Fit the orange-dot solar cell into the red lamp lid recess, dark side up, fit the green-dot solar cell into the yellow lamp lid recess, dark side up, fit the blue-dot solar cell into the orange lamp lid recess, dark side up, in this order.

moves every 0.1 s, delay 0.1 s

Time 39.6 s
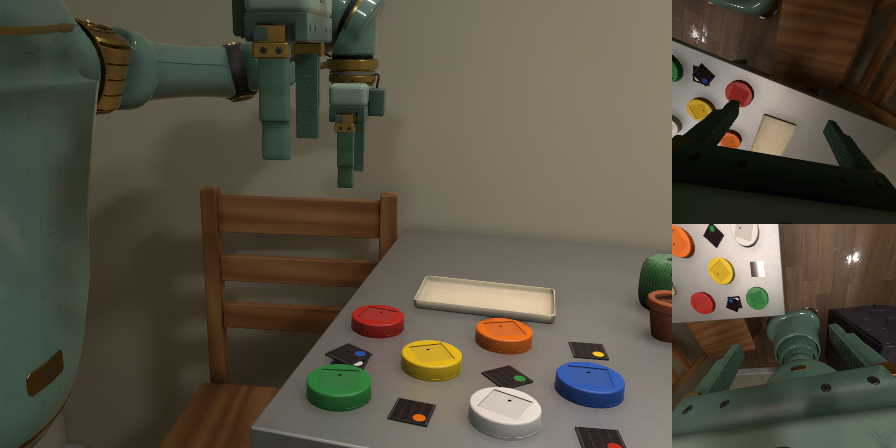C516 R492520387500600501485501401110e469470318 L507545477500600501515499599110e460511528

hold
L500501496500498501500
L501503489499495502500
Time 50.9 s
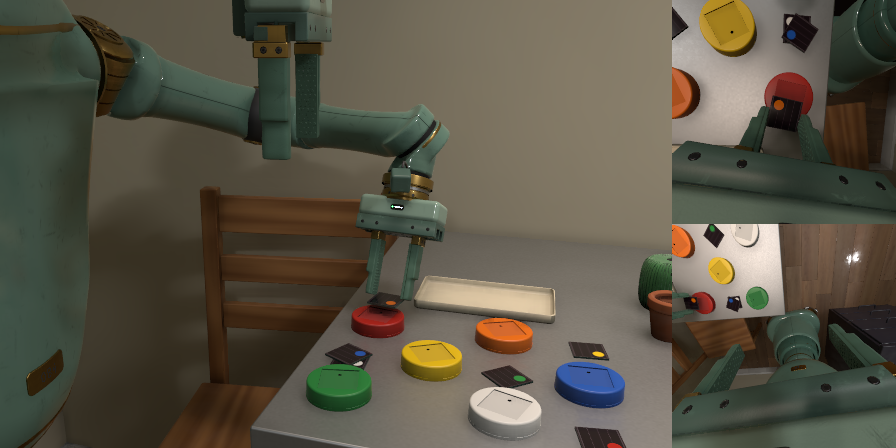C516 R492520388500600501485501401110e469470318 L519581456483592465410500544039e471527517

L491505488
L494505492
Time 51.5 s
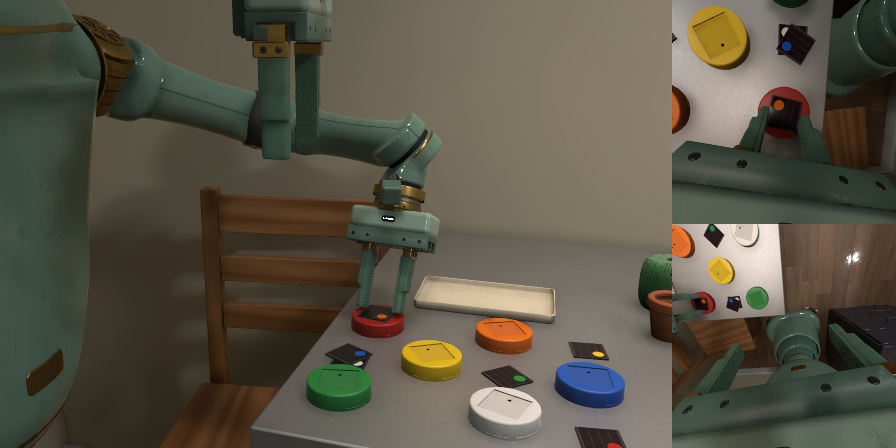C516 R492520388500600501485501401110e469470318 L516583451483592465410500544039e471529516

hold
L499502500500499500510
L499502500500499500508
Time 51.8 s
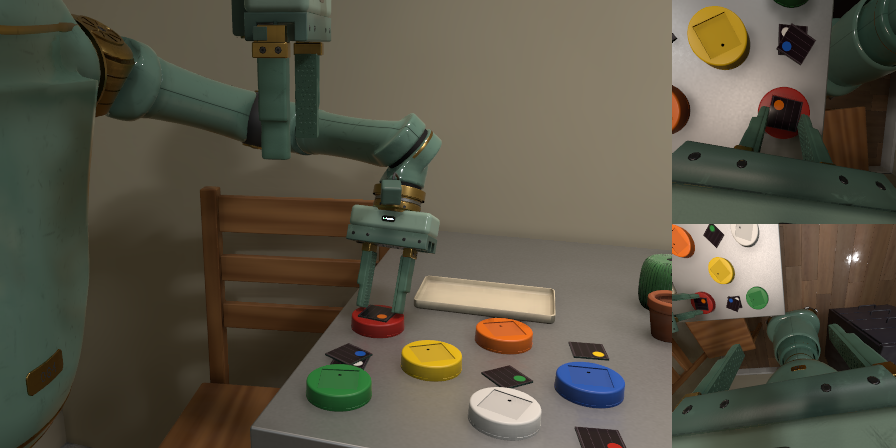C516 R492520388500600501485501401110e469470318 L516583451483592465410500544039e471529516

hold
hold
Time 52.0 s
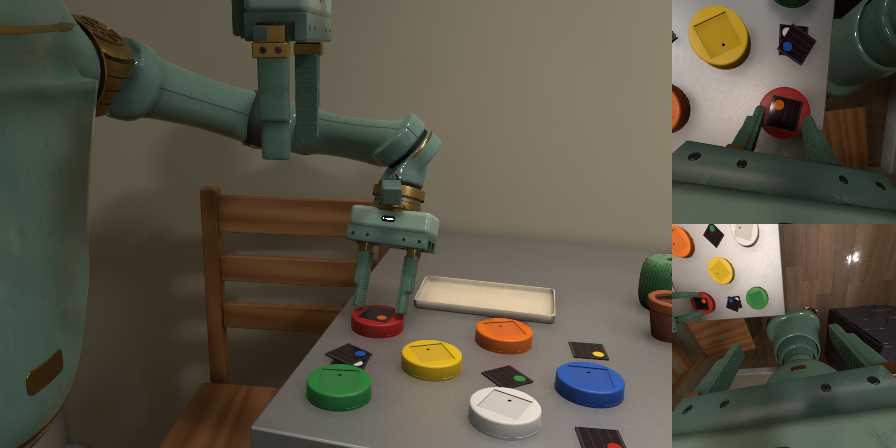C516 R492520388500600501485501401110e469470318 L516583451483592465410500543047e471529516

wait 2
L499498500
L499496499
L498495494
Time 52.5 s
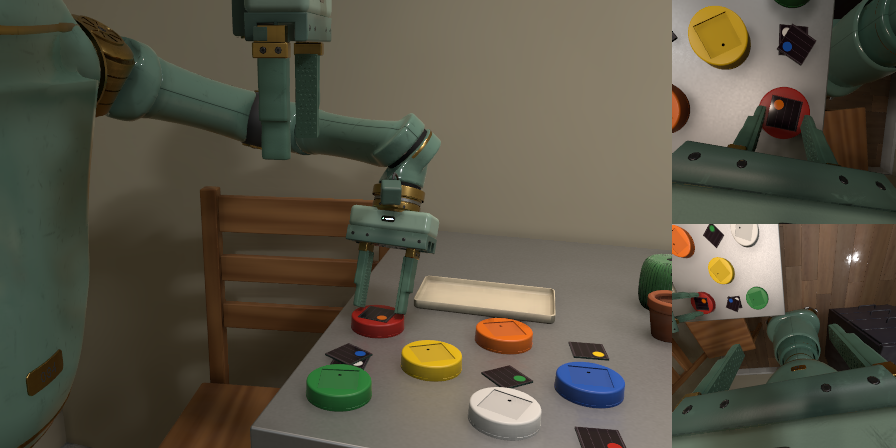C516 R492520388500600501485501401110e469470318 L516583451483592465410500543047e471529516

L495496490
L496497493
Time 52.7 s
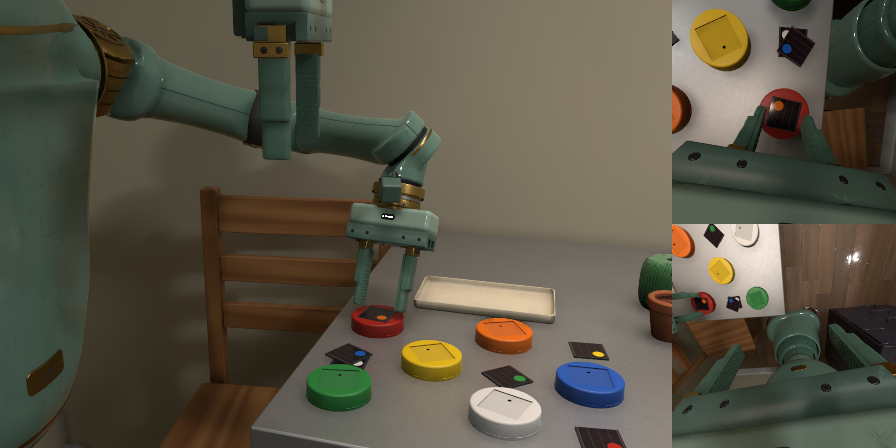C516 R492520388500600501485501401110e469470318 L515582450483592465410500543047e471529516

hold
hold
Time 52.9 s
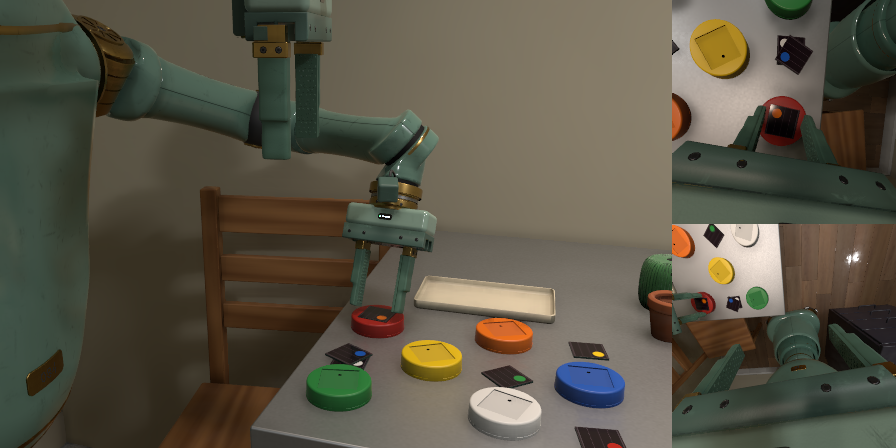C516 R492520388500600501485501401110e469470318 L514582448483592465410500543047e471529516

L500500500499500500471
hold
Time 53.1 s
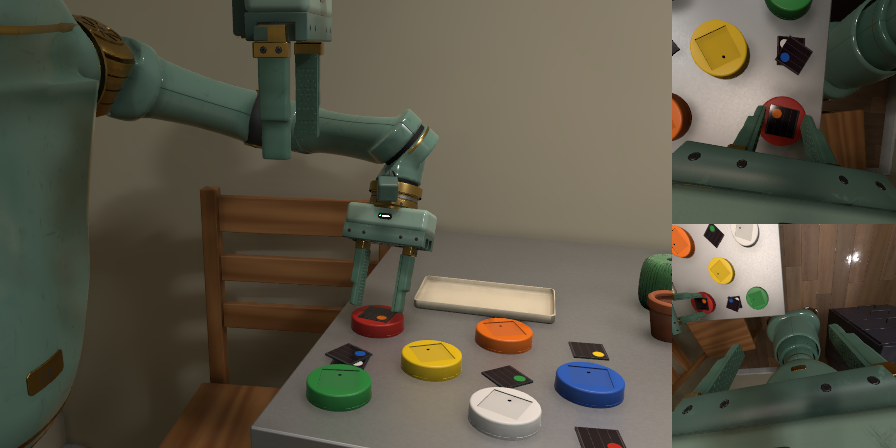C516 R492520388500600501485501401110e469470318 L514582448483592465410500543047e471529516

hold
hold
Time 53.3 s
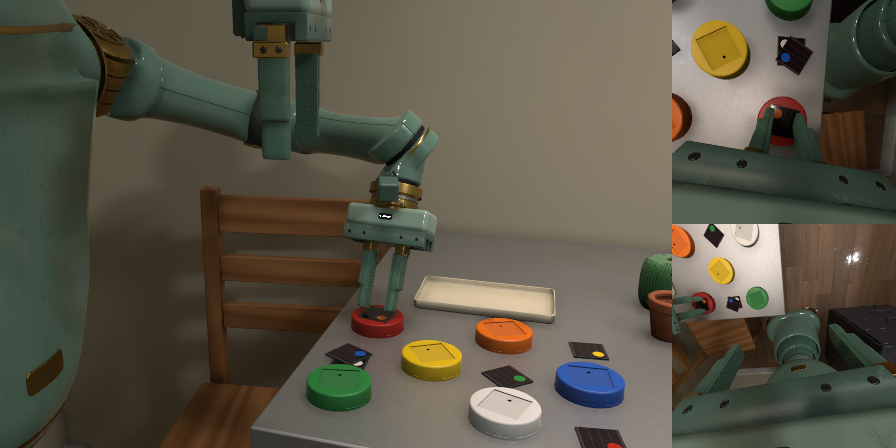C516 R492520388500600501485501401110e469470318 L514582448483592464410500543026e471529516

hold
L499502500
L499504500
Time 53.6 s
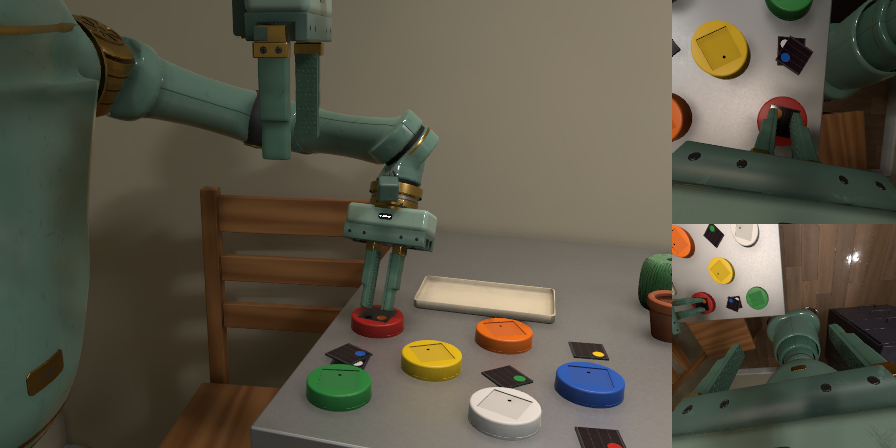C516 R492520388500600501485501401110e469470318 L515582448483592464410500543018e471529516

L499504500
L500502500
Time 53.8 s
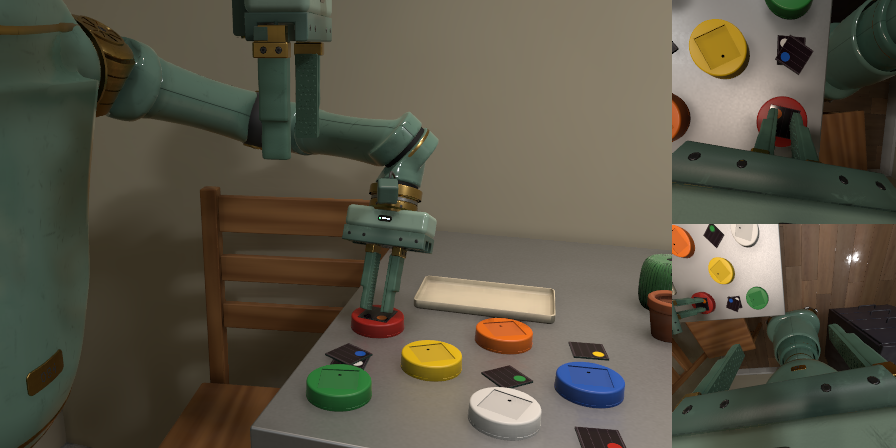C516 R492520388500600501485501401110e469470318 L514583448483592464410500543018e471529516

L500501500501502500500
L500501500501504500500
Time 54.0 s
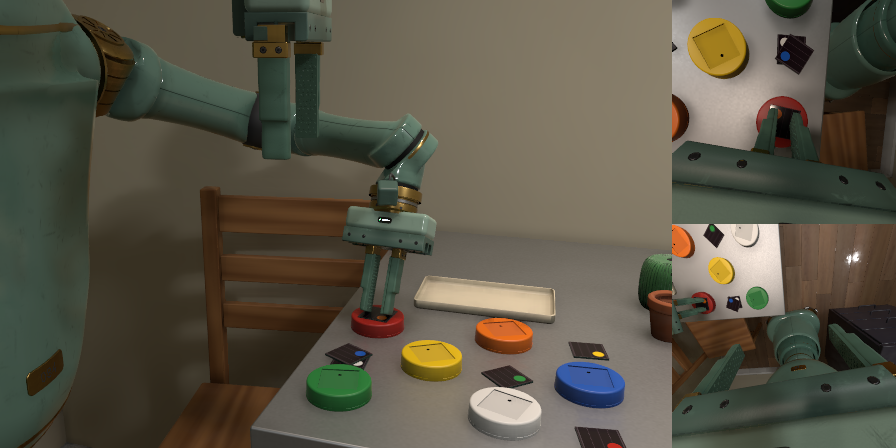C516 R492520388500600501485501401110e469470318 L514583448483592464410500543018e471529516

L501501500
hold
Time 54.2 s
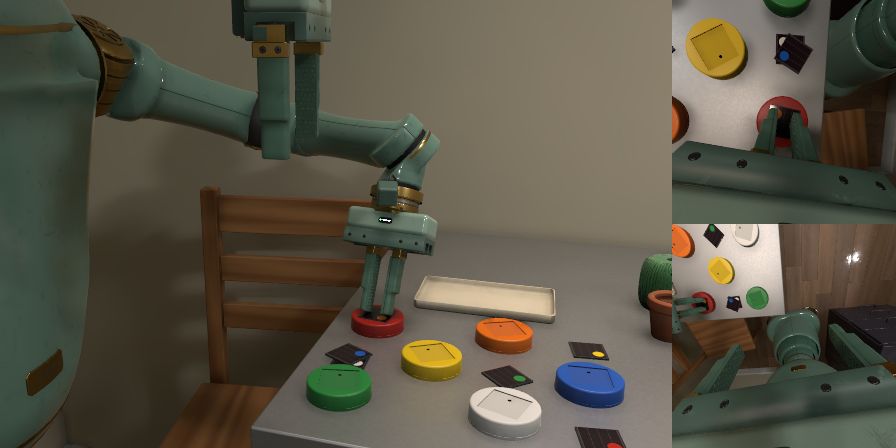C516 R492520388500600501485501401110e469470318 L514583448482592465411500546018e472529515

hold
hold
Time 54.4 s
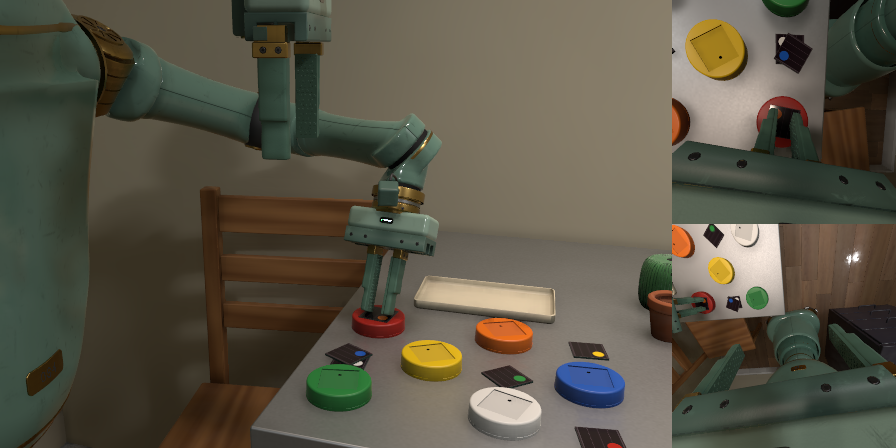C516 R492520388500600501485501401110e469470318 L515583448482592466411500546018e472529515

L501494500499498500500
L502487499499495500500
L508485492499491500500
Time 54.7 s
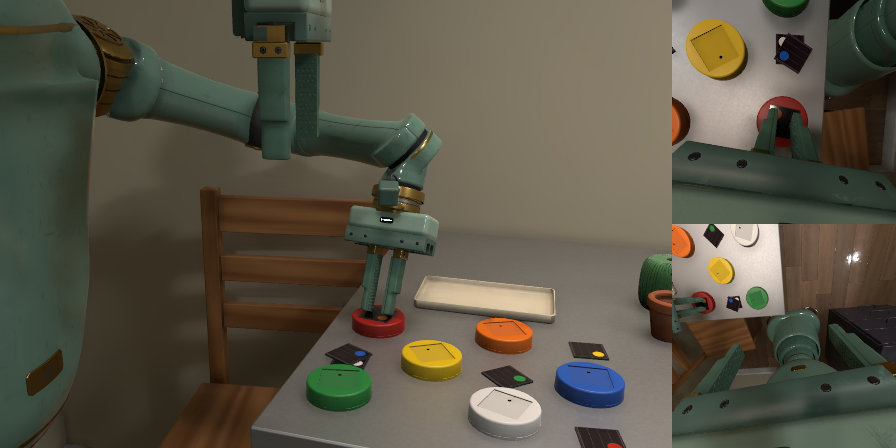C516 R492520388500600501485501401110e469470318 L515582448482592465411500545018e472529515

L515488484498487500536
L520493480498484500500
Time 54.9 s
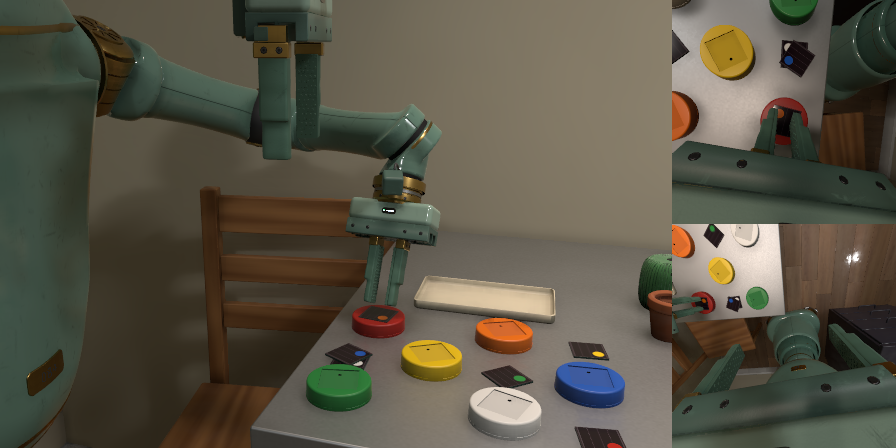C516 R492520388500600501485501401110e469470318 L516579447485592463408500540018e473528515

L522496478498483500500
L523498478498483500500
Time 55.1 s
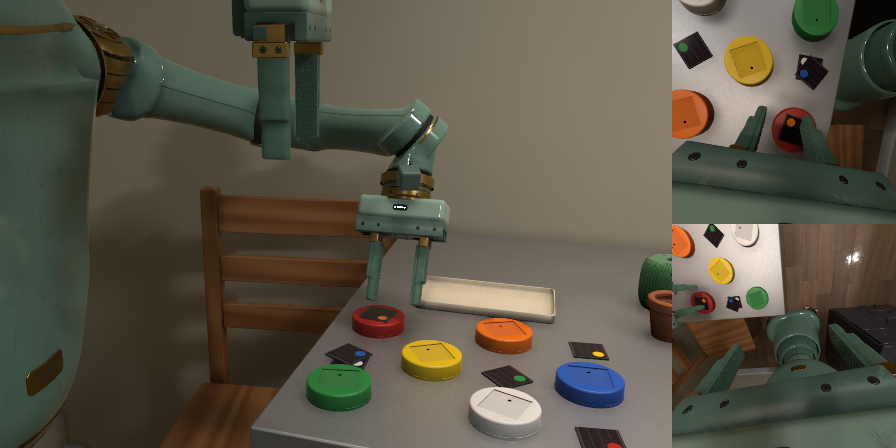C516 R492520388500600501485501401110e469470318 L521578442489591460404501529054e475528513

L523499478497483500500
L523499478497483500500
